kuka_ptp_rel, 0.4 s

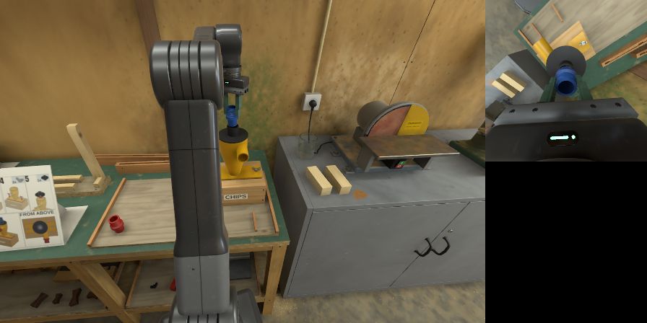R joints 13 35 46 0 99 29, 603 -193 414, 0 0 -100, 67 74 0, 36. Torso joints 494. Base. Camera -85 -26 729, 76 -23 -61, -29 -96 0

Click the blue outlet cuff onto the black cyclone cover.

PTP_REL {A1 0.04, A2 0.10, A3 1.45, A4 0.00, A5 -1.55, A6 -0.03}
GRIP(0.9)
